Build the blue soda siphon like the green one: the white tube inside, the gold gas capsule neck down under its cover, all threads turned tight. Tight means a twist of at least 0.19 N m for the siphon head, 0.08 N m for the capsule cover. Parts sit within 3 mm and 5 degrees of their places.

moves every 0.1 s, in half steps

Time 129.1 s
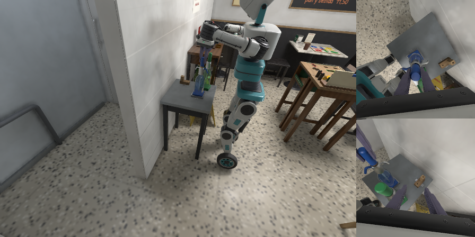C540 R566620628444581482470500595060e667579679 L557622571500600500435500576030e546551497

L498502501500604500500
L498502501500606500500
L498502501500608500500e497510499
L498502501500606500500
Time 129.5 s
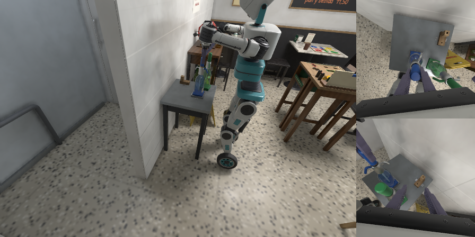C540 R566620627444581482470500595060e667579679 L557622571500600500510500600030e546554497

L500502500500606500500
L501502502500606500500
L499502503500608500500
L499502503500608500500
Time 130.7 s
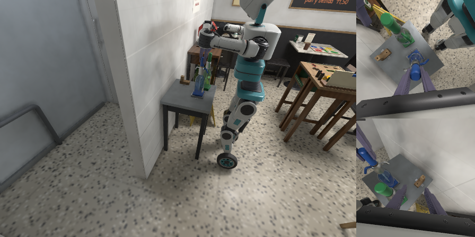C540 R566620628444581482470500595060e667579679 L557622571500600500558500418030e545560497

L500502500500606500500
L500502500500608500500
L503502501500608500500
L503502501500606500500
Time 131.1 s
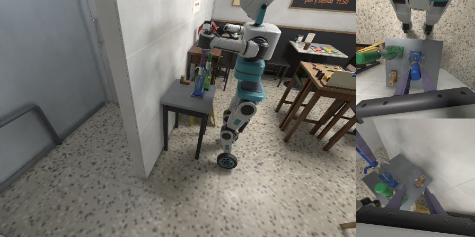C540 R566620627444581482470500595060e667579679 L557622571500600500481500402030e544562498

L503502501500606500500
L500502500500606500500
L502502499500608500500
L502502499500608500500
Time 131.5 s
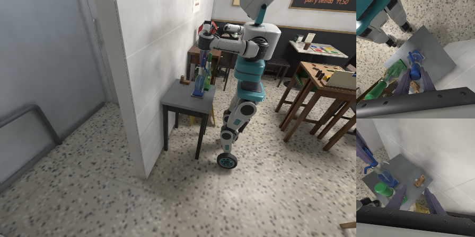C540 R566620628444581482470500595060e667579679 L557622571500600500416500446030e544564498

L500502500500600500500
L500502500500562500500
hold
hold
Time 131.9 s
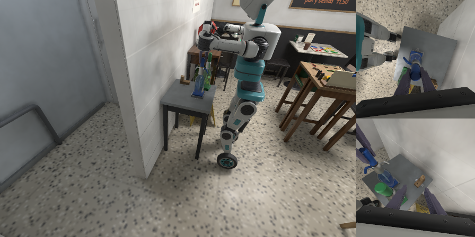C540 R566620628444581482470500595060e667579679 L557622571500600500400500491030e544564498

hold
L500502500500500500511
hold
hold
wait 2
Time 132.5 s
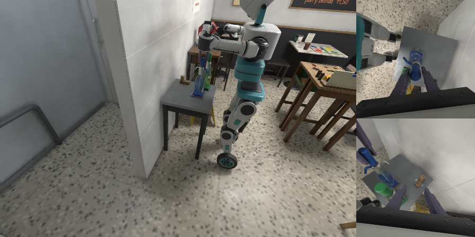C540 R566620628444581482470500595060e667579679 L557623572500600500400500492041e544565498

hold
L499500498500474500500
L500500500500428500500
L500500500500398500500
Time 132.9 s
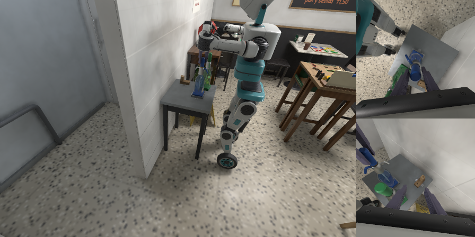C540 R566620628444581482470500595060e667579679 L557623571500600500410500457041e544564498

L500500500500390500500e501486496
L500498500500388500500
L500498500500388500500
L500500500500388500500
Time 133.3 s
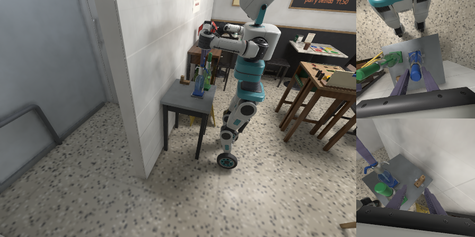C540 R566620628444581482470500595060e667579679 L557622571500600500472500404041e544562498

L500500500500388500500
L500500500502388499500
L500500500502386499500
L500500500500386500500
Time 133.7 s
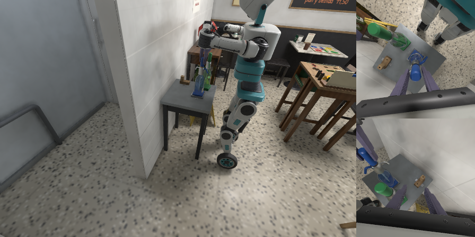C540 R566620628444581482470500595060e667579679 L557622571500600500555500416041e545561497

L500500500500388500500
L500500500500388500500
L499500498500388500500
L500500500500388500500
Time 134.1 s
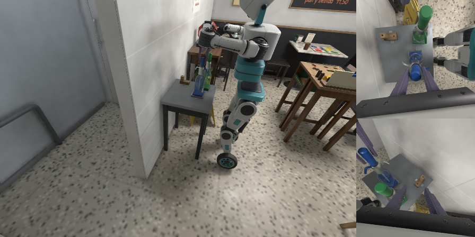C540 R566620628444581482470500595060e667579679 L557622571500600500599500486041e545559497

L500500500500388500500
L500500500500388500500
L500500500500388500500
L500500500500388500500
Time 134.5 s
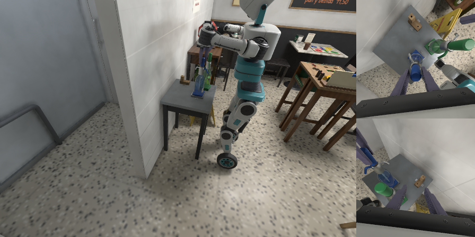C540 R566620628444581482470500595060e667579679 L557622571500600500576500565041e545557497

L500500500500388500500e501484497
L500500500500388500500
L500500500500388500500
L500500500500414500460
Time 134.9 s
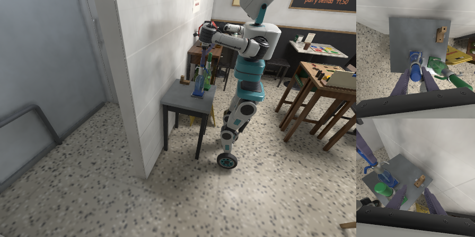C540 R566620628444581482470500595060e667579679 L557623571500600500503500600041e545554497

L500500500500458500460
L500500500500490500460
L500500500500500500462
hold
hold
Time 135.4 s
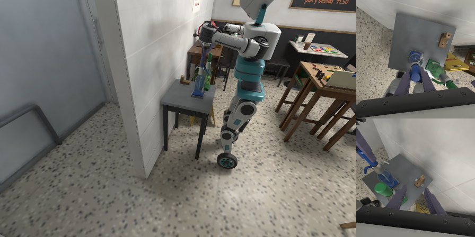C540 R566620628444581482470500595060e667579679 L557622571500600500493500600030e545554497

L500500500500526500500
L500500500500570500500
L500500500500602500500
L500500500500612500500
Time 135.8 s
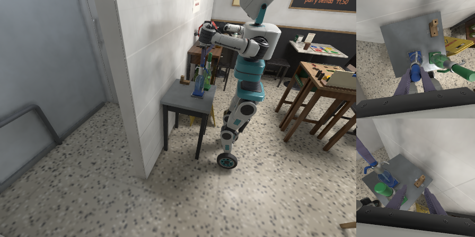C540 R566620628444581482470500595060e667579679 L557623571500600500547500588030e545555497

L500500500500612500500
L500500500500612500500
L499500498500612500500
L499500498500612500500
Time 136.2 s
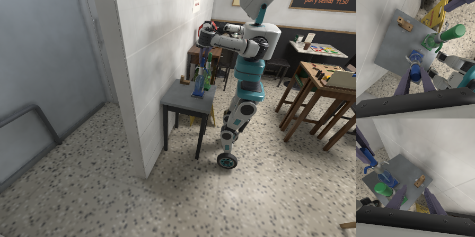C540 R566620628444581482470500595060e667579679 L557623571500600500597500522030e545558497

L499500498500612500500
L500500500500612500500e500502500
L500500500500612500500
L500500500500612500500
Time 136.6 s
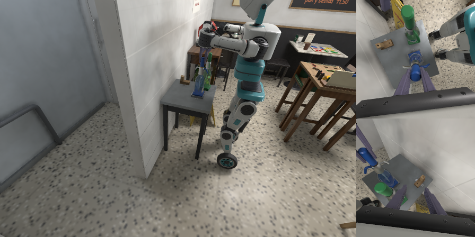C540 R566620628444581482470500595060e667579679 L557623571500600500581500441030e545560497

L500500500500612500500
L500500500500614500500
L499500498500614500500
L499500498500612500500
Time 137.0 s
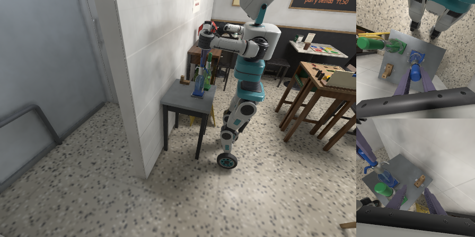C540 R566620628444581482470500595060e667579679 L557623571500600500519500402030e544562497

L500500500500612500500
L500500500500612500500
L500500500500612500500
L500500500500612500500
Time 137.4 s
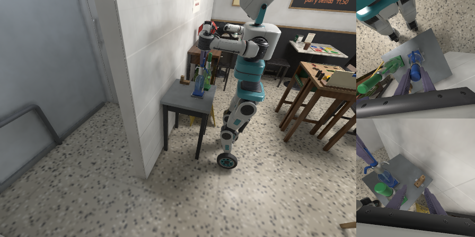C540 R566620628444581482470500595060e667579679 L557623571500600500431500428030e544564497

L500500500500612500500
L500500500500612500500
L500500500500588500500
L500500500500542500500
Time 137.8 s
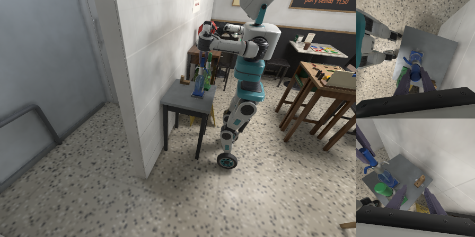C540 R566620628444581482470500595060e667579679 L557623571500600500400500490030e544565497

hold
hold
L500500500500500500511
hold
hold
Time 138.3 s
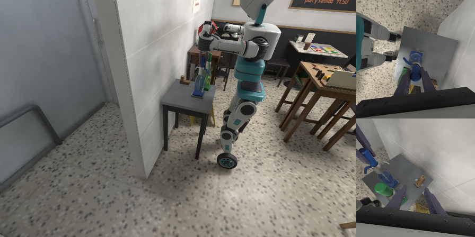C540 R566620628444581482470500595060e667579679 L557623571500600500400500491040e544565497

hold
L500500500500492500500
L500500500500452500500
L500500500500410500500e501488496
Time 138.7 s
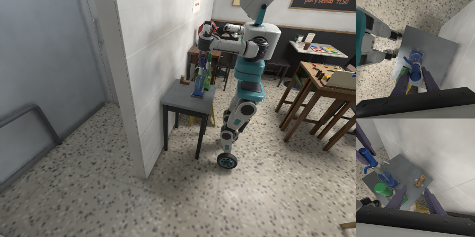C540 R566620628444581482470500595060e667579679 L557623571500600500403500476041e544565497

L500500500500392500500
L500498500500388500500
L500498500499388498500
L500500500500388500500
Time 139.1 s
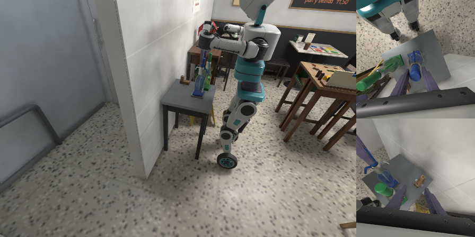C540 R566620628444581482470500595060e667580679 L557623571500600500453500412041e544563497

L500500500500388500500
L500500500500388500500
L498500501500388500500
L500500500500388500500
